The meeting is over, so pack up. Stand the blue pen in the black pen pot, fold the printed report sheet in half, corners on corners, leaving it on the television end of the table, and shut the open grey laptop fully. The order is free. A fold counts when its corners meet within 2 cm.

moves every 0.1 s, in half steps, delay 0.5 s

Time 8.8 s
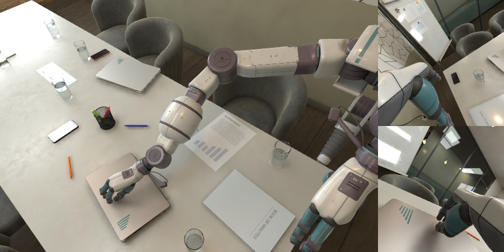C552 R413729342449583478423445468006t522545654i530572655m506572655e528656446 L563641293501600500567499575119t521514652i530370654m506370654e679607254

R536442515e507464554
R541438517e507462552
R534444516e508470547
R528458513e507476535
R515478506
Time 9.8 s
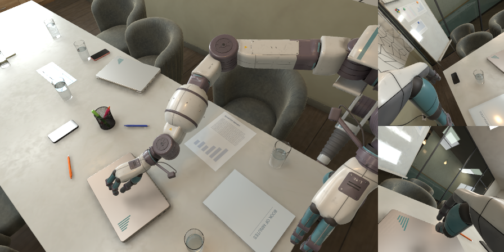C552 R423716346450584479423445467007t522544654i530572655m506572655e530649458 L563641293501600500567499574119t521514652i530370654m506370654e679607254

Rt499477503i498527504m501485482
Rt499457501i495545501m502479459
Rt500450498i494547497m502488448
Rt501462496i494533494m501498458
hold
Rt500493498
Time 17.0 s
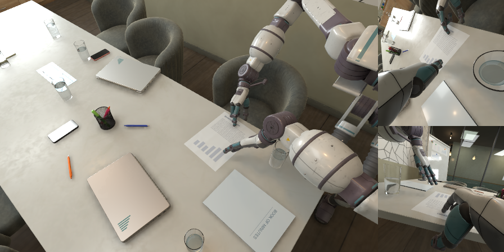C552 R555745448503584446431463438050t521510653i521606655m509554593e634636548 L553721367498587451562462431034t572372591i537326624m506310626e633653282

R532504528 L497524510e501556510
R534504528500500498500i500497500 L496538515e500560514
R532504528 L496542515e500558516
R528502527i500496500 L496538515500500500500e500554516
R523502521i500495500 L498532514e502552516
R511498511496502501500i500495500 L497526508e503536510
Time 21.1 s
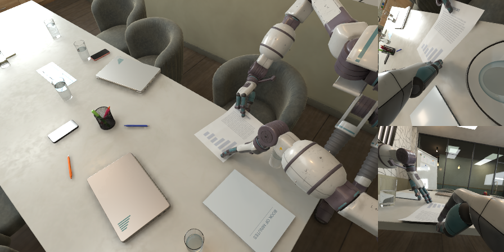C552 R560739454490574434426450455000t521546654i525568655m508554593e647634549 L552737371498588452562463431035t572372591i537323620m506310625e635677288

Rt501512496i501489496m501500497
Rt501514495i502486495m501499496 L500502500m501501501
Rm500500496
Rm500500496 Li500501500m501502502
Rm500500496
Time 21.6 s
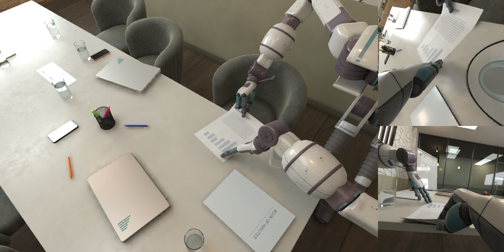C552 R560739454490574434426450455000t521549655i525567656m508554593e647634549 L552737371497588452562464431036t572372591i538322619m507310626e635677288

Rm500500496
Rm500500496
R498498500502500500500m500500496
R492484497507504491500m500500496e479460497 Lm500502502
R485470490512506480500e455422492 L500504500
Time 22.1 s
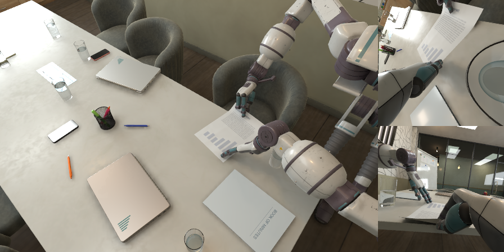C552 R560739454490574434426450455000t521550654i525567656m509554587e647634549 L552737371498588452562464431035t572372591i538323619m507311626e635677288

R480458484516508472500m500501498e444398485 L500504498m500501501
R475456481518510467500m500501498
R471454478520510467500m500502498
R469460476520508467500 Li500500501m501502503
R467468476519506473500e420410458
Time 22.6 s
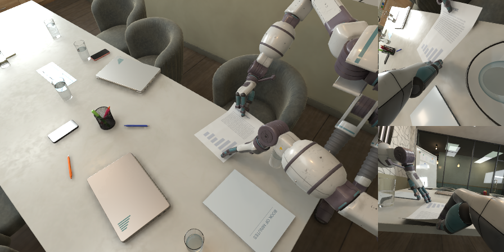C552 R559737454493576436423455455000t521550654i525567656m509554581e646631548 L552737371498587451562463431035t572372591i538323619m506311626e635677288

R467476476517502478500e424426455
R469478478516500482500e423430450 Lm501501501
R469482478514500482500e418430440 L500504500
R469486478514502484500e421434436
R471490478512502484500e421440432
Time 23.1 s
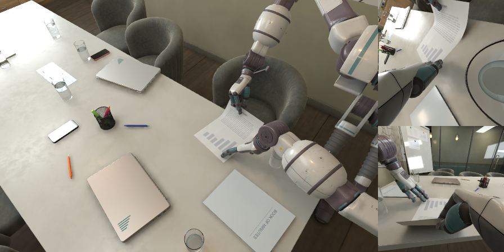C552 R553726449512586450411487456000t521550654i525567656m509556578e627603541 L552737371497588452562464431035t572372591i537323619m506311626e635677288

R471490480512500484500e422442425 Li501500500m502500501
R469492480512500484500e423446419
R469496478512500484500e424450413
R469498478512500484500e428454409 Li501501501m501501501
R467498478512500484500e429460402 Lm502502502
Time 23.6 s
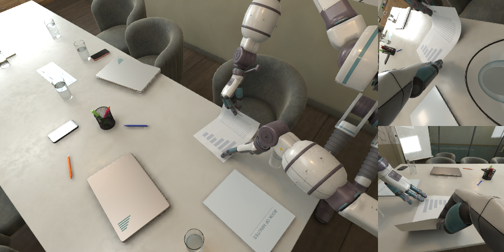C552 R546721444526589462410508456000t521550654i525567656m509556578e605584526 L552737371497588452562464431035t572372591i537322619m506311626e635678288

R467500476512500484500e430464396
R464502474514500482500e431472392 Lm502501500
R464504474514500482500e435480391 Lm502500499
R460506473516500482500e435486387 Li500501501m502500500
R456508469516500480500e434496383 L500502500
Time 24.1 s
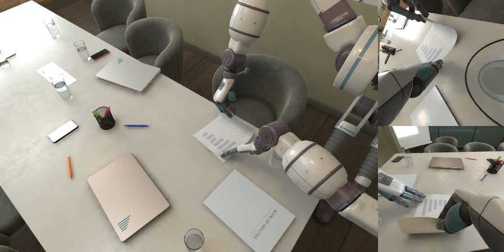C552 R539720439538588470413523458000t521550654i525567656m509556578e585570504 L552737371497588452562464431036t572372591i538322619m506310626e636678288

R453514466517500478500e434508382 Lm501501501
R449520462517500478500e436520377 Lm501501501
R444526461516500480500e435530375
R444530461516502480500e440540377 L494496497496506499500
R449534462514502482500 L491490493496510497500
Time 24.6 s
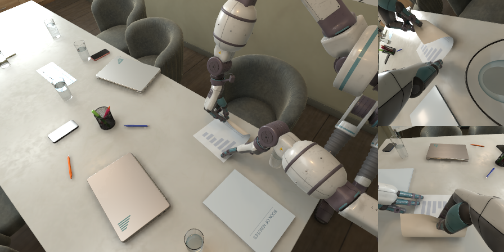C552 R530720432553583482419544462000t521550654i525567656m509556578e568563475 L552737371497588452562464431036t572372591i538322619m507310625e635678288

R458536469510500487500 L496482482498512496500
R469536478505500493500 L506472469498510498500m499500500
R482534486504500498500 L520466453i500499499
R489532493 L528462450
R496530497 L525450460
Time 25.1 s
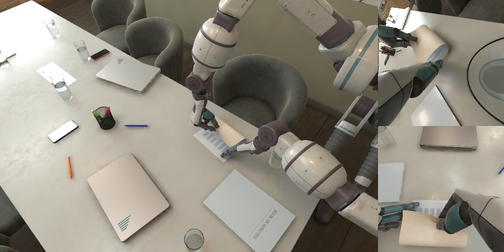C552 R518726422569572494429564470000t521550654i525567656m509556578e551569443 L551737371496587451561463430035t572372591i538323620m507311626e635677288

R498528500 L519434479
R500524500 L512428515e486454500
R500520500 L508434549
L507454582
R500506502 L505478598
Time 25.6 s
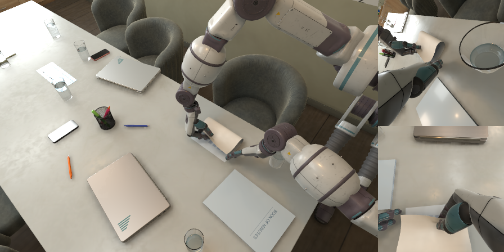C552 R512735417573569497433569473000t521550654i525567656m509556578e543580430 L555729361494587450556462427035t572372591i538322619m506311626e639673281

R500504502 L503504604
L503520600
L503526586
L503526566
L503518538
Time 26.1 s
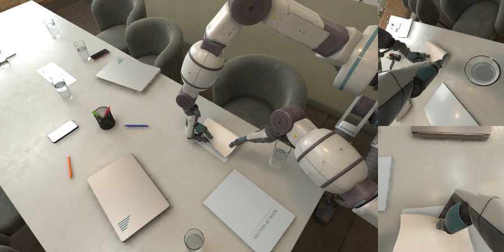C552 R511739417572569497433569473000t521550654i525567655m509556578e540584431 L557714371495587450556462427035t572372591i538322619m506311626e636664282

hold
hold
hold
hold
R500498502
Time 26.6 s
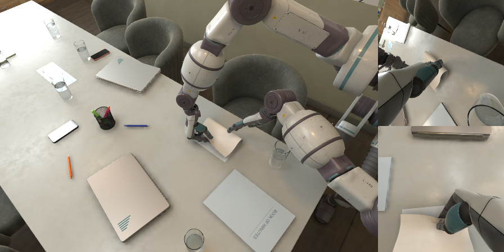C552 R511739417572569497433569473000t521549654i525566655m509556578e540584431 L558719393495586450556461427035t572372591i538322619m506311626e625667298

R500492500
R499492494500494500500 L500500500
R496494488502490500500
R494496485502488498500
R494498483500486498500
R493500481500486500500t502513496
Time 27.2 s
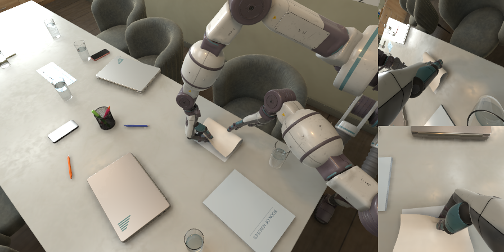C552 R511739417572569497433569473000t521550654i525567655m509556578e541584431 L558719393495587450556461427035t572372591i538322619m506311626e624668299

R496502482500486500500
R496504486500490500500 L500500500
R497508490500494500500
R498510496500496500500
R500510500
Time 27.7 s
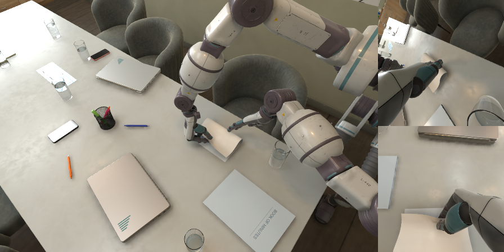C552 R511738415573568503436570468000t520550654i525567656m509556578e541584427 L558719393495587450556461427035t572372591i538322619m506311626e624668300

hold
hold
R500506500
hold
hold
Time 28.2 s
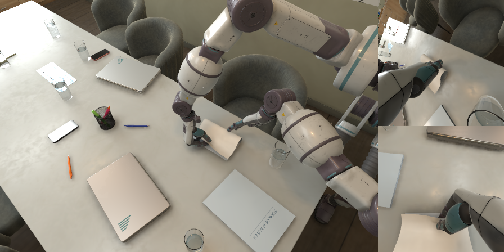C552 R510739412572569509439570463000t520550654i525567656m509556578e540586424 L558719393495587450556461427035t572372591i538322619m506311626e624668299

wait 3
L486506516e490494515
L473514528
L473532528
R500504502 L484550516
L493560507e506544511
L496560502e516570512
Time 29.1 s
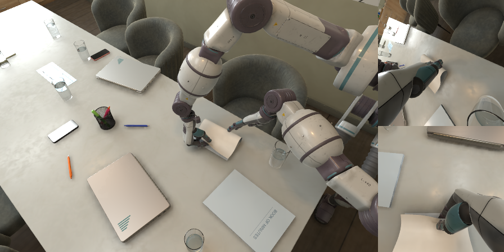C552 R509739412572569509439570463000t521549654i525566655m509556578e539586424 L558719394495587450556461427035t572372591i538322619m506311626e624668299

L500550500e520574512
L500536500e517558510
L500526500e513540506
L500520500e511534507
R500500502t501508497i501492497m500499503 L500512498e507520505
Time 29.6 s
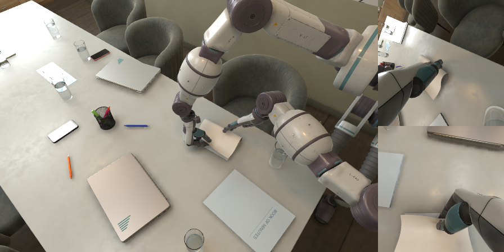C552 R509739411572569509439570463000t521549654i525566655m509556578e539586424 L554728398495586450556461427035t572372591i538322619m506311626e622672306

R500496502t501505498i501496499m500498509 Li500501501
R500492500t501498499i500503499m500499509 L498506498
R498492498t501493499i499507499m500498510 Lm501500500
R488492487t501489499i498513499m500500507 Li501502502
R479492477t501486500i498515500 Lm502500500
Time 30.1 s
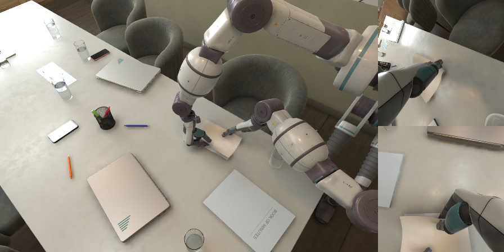C552 R509739411572569509439570463000t521549654i525566655m509556578e539586424 L554736399495587451556462427036t572372591i538322619m506311626e626686308

R470478472t500492500i499509500
R469460482i500503500e511482505
R487448510495500509500e521458556 Li501502502
R514450543490500515500e534442592 Lm502501501
R535464564486502520500 Lm502501502
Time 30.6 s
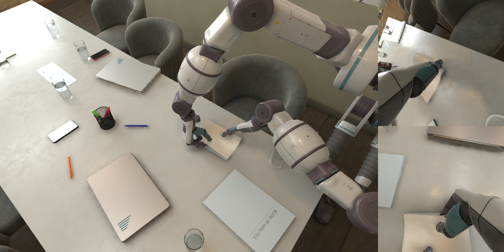C552 R509737411572569509439570463000t521543653i524573654m509553591e540585423 L554737399493587452557463426036t572372591i537322618m505310625e627688307

R546480571485500524500 L502504500i500502502
R547488570485500524500
R547490568485500524500 Li501501502
R547492568485500522500e558484634
R547504566486500520500e555500628 Lm501502502
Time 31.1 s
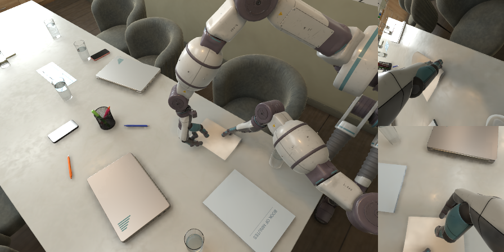C552 R505728410568573507435565461012t521535653i523581654m509554593e544577431 L553737399493587452557464426036t572372591i538323619m506310625e627688307

R544520563488500518500
R539540549
R531552538 Lm502502502
R519554526
R512546515 L499506496i501500500
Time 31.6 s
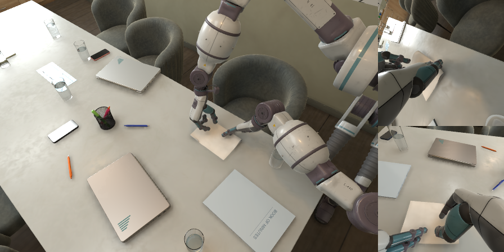C552 R515725426553585497424546454012t521535653i523581654m509554593e558568465 L554737399493588452557464426035t572372591i537323620m506310625e627688307

R505534509500500500500
R503524506
R498512502
Ri499502501 L500504498i501500500
R500492500 L500486498
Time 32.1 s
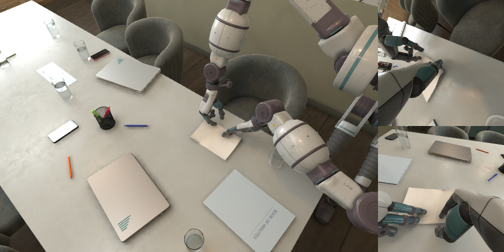C552 R525734440544589491420534452012t521535653i523581654m509554593e563577487 L554737399493588452557464426035t572372591i538323620m506310626e627688307

R502470502i498504502 L498464500
R500448500 L498442500m500501501
R500434500i499500500 L502432500i499500500m499499499
R502438498i500499499 L502436500
R500450498 L500448500e484454498
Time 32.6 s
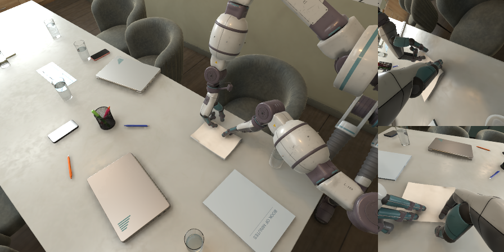C552 R525739441543590490419534451010t521535653i524578654m509554593e562581490 L554737399493588452557464426036t572372591i537323620m506310625e627688307

R498472500 L498470500e487458494
L498488500e494476497
hold
hold
hold
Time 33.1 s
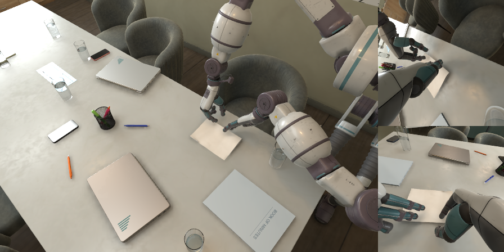C552 R525726441543590491419534452012t521535653i523581655m509554593e568570486 L554724398494587450556462427035t572372591i538323620m507311626e624681308

Rt500497501i499505501
Rt500484503i499520503
Rt500470503i498534502
Rt500459499i499538498
Rt501468497i500529495
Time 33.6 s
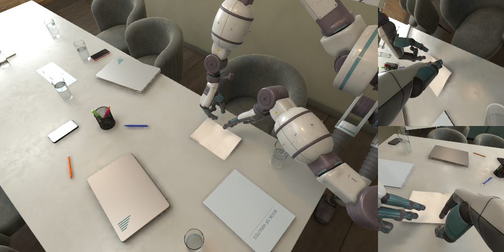C552 R525723441544589491420534451012t521535653i523580655m509554593e570567484 L554720398495587450556461427035t572372591i537323620m507311626e623676307

Rt501479496i501516496
hold
Ri500506498
hold
R498500500t500501500i500499500 L500498500
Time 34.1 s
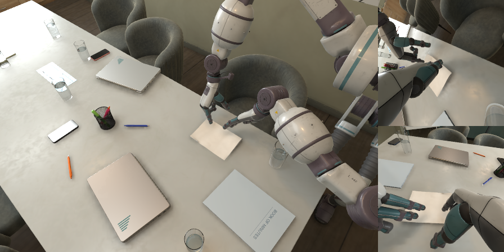C552 R525723441544589491420534451065t521501655i521618656m509554593e570567484 L554720398495587450556461427035t572372591i537323620m507311626e623676307

R480492503496514502500t499504501i499496501 L501468490e494450483
R454484506491532507500t499507501i499494501 L503430475e491402465
R439478508487544510500t499510501i499493500 L503402461e498378452
R435478509487548510500t500511500i500493499 L506398453e508406453
R431478509485552510500t500511500i500494499 L506402435502494500500e521404443
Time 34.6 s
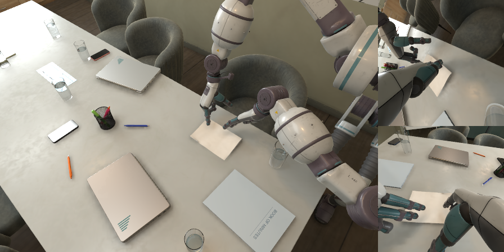C552 R525723441544589491420534451084t522487652i522628653m509554593e570567484 L554720398495587450556461427035t572372591i537323620m507311626e623676307

R424478508483556510500t500511500i500494499 L505410415504484503500e537368429
R418480507485560512500t500511500i500492500 L504416395505474505500e558342416
R418482507487560512500t500510496i500490496 L509424386507468505500e568370421
R418488505493560509500t501510490i501489491e494526519 L509432380509468505500e576420419
R414492503501560506500t502510485i502490486e471508478 L506438378509468507500e577456423
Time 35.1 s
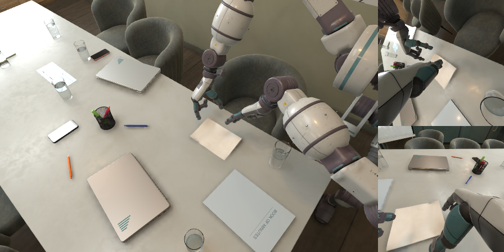C552 R512718442532590470406526477064t521499653i521614655m509554593e574569492 L555700390494587450556462427035t572372591i537323620m507311626e622656299

R413498499508560501500t502507486i503491484e453496446 L506444378509470507500e574478430
R413496497512556498500t502506489i503491489e444488427 L505442384507472505500e569480441
R419500500516554498500t501507494i502491495 L508444392505474505500e568480447
R420504502516554498500t500509497i501490499 L507444398505474505500
R417506499516554496500t500510499i501495500 L507444396505472505500
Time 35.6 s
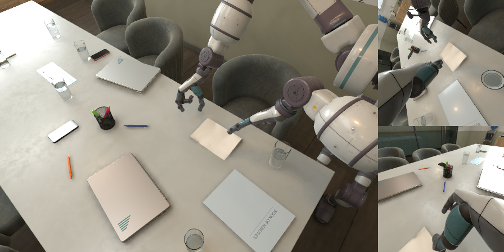C552 R490713443504587450405519524040t522517647i522599649m509554593e577576503 L557681363501589454574469440035t572372591i537323620m507311626e637625279

R413508497516556496500i500496500 L506446390505472505500
R411512495516558496500t500503500e427536407 L507444386507472507500
R417520497516556496500t500497499i500498499e427552417 L507450402505476505500
R421526496516554496500t500496500i500499500e429566422 L506458423502480504500
R427534497514548496500t500501500e434574428 L502474451502486502500
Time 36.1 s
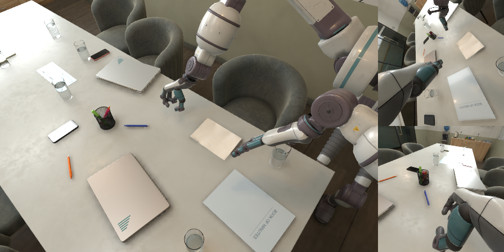C552 R469713444485591460425516564022t524527634i525586635m509554593e563574483 L559667337505592460587476457035t572372591i537323620m507311626e655621263

R435544498512540496500t501500500e441578431 L501490478
R439548498510534499500t500503499i500497499m500500499e447580434
R445552499508532499500t500502500i500500499m500500501e453584434
R454558500508530499500t500501500i500499500m500500501 L500500500
R460562499508526499500t500501501i500502501m500500501e463596446
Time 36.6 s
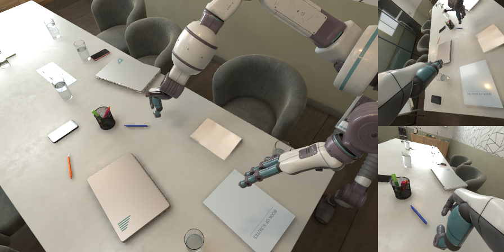C552 R446717444475595484470508595017t524531633i526582635m509554593e546584461 L561653310509594467596483478035t572372591i537323620m507311626e670617255

R474558499506518501500t500501500e473580465
R490548501i500501500
R500526500
hold
hold
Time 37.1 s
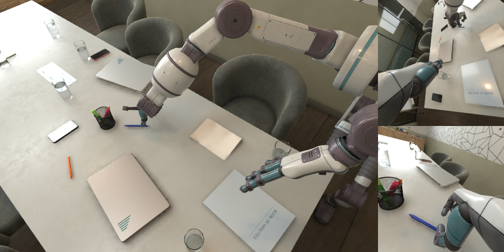C552 R432731444475597499500501600013t524534633i526581635m509554593e532605444 L561653309509594468596483479035t572372591i537323620m507311626e672617254

hold
hold
hold
R502500500
R506502499
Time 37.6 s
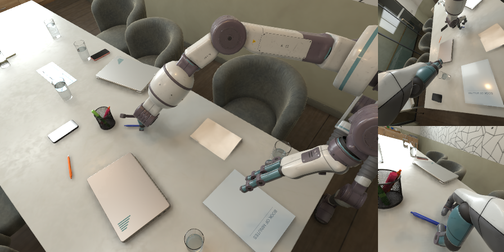C552 R429739444474597502506499600013t524535633i526582635m509554593e529617439 L561653309509594468596483479035t572372591i537323620m507311626e672617254

R510506499498500500500
R510506499
R510508499
R508508497
R506510497
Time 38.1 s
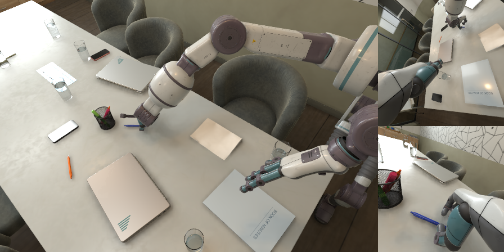C552 R429739444474597502506500600013t524535633i526582635m509554593e529617439 L561653309509594468596483479035t572372591i537323620m507311626e672617254

R504510498
R502512500
R500512500
R500510500
R500510500
